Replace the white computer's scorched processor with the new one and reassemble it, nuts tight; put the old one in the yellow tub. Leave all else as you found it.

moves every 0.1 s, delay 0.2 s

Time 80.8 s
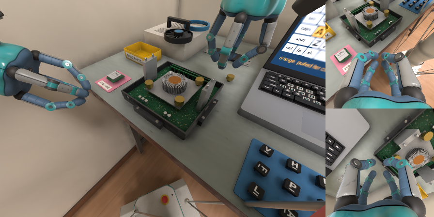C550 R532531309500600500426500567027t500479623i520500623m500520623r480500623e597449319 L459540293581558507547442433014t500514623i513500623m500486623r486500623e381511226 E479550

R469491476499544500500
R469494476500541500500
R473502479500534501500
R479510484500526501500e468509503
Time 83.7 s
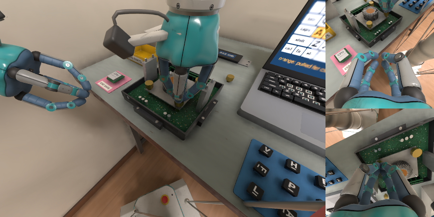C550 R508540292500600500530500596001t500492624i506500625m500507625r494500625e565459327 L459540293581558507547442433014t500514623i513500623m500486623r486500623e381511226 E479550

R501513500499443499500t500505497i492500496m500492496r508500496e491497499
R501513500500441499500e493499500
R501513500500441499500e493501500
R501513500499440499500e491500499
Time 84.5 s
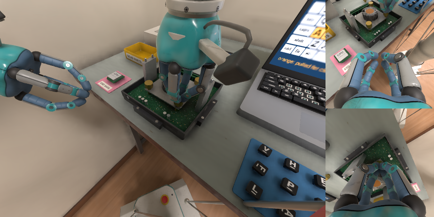C550 R508540293500600500408500539001t500492624i506500624m500507624r494500624e561452326 L459541293581558507547442433014t500514623i513500623m500486623r486500623e381512227 E479550

R500513501500465499500
Rm500492497
R500513501499497500500
Ri491500497
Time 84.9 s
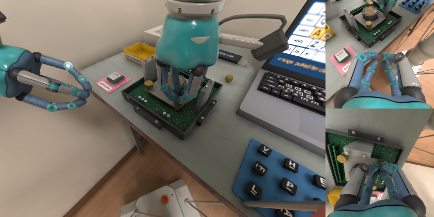C550 R508540293500600501406500467001t500493624i506500624m500507624r494500624e559449326 L459541293581558507547442433014t500514623i513500623m500486623r486500623e381512227 E479550

hold
Rt500506498
R500511501r508500496
R500509500500497500500i491500496
R500509500500476500500
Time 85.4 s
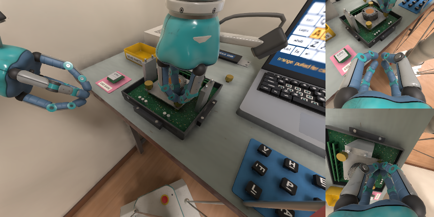C550 R508540293500600500407500464001t500493624i506500624m500507624r494500624e560449326 L459541293581558507547442433014t500514623i513500623m500486623r486500623e381512227 E479550

R500509500500454500500m500492496e492498499
R500509500500444500500
R500509500500441500500
R500509500500441500500
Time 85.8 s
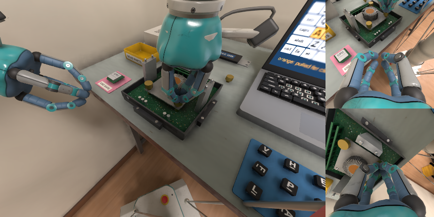C550 R508540292500600500432500427001t500493624i506500624m500507624r494500624e558447325 L459541293581558507547442433014t500514623i513500623m500486623r486500623e381512226 E479550

R500509500500441500500
R500509500500441500500e490496498
R500509500500441500500
R500509499500441500500
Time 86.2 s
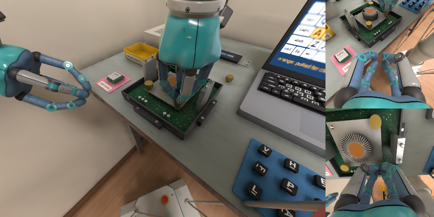C550 R508540293500600500513500401001t500493624i506500624m500507624r494500624e556443324 L459541293581558507547442433014t500514623i513500623m500486623r486500623e381512226 E479550

R500509499499441500500
R500509499499441500500
R500509499499442500500
R501509499500441500500
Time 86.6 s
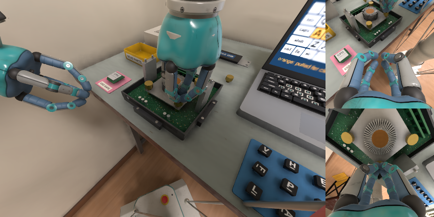C550 R508540293500600500584500446001t500493624i506500624m500507624r494500624e554439323 L459541293581558507547442433014t500514623i513500623m500486623r486500623e381512226 E479550

R501509499500445500500e489499497
R501509499499465499500
R501509499499487499500
hold
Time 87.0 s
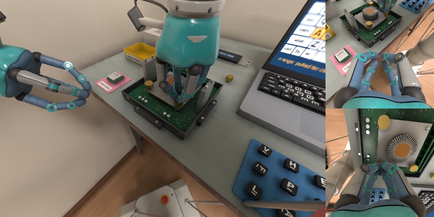C550 R508540293499600501597500524001t500493624i506500624m500507624r494500624e551436321 L459541293581558507547442433014t500514623i513500623m500486623r486500623e381512226 E479550

hold
R501503499
R500498499499504500500
R500497499500525500500
R501497499500547500500
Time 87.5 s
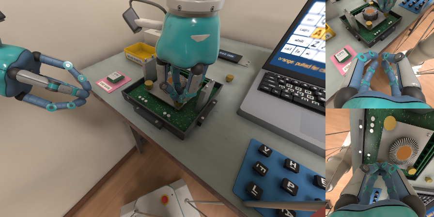C550 R508539293500600500596500529001t500493624i506500624m500507624r494500624e551435321 L459541293581558507547442433014t500514623i513500623m500486623r486500623e381512226 E479550

R501498499500557500500e505504503
R500498500500559500500
R500499499500560500500
R500499499500560500500e504505503
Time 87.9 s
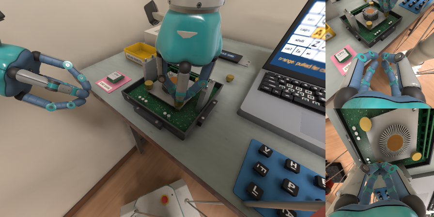C550 R508539293500600500596500471001t500493624i506500625m500507624r494500624e552436321 L459540293581558507547442433014t500514623i513500623m500486623r486500623e381511226 E479550

R500499499500559500500
R500499500500559500500e503504502
R501499500500559500500
R500499499500559500500
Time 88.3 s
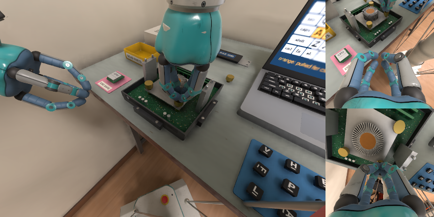C550 R508539292500600500537500407001t500493624i506500625m500507624r494500624e554439322 L459540293581558507547442433014t500514623i513500623m500486623r486500623e381511226 E479550

R500499499500560500500e503506502
R500499499500560500500t500505497m500492496r508500496
R500499499500559500500i492500496
R501499499500559500500e503506502
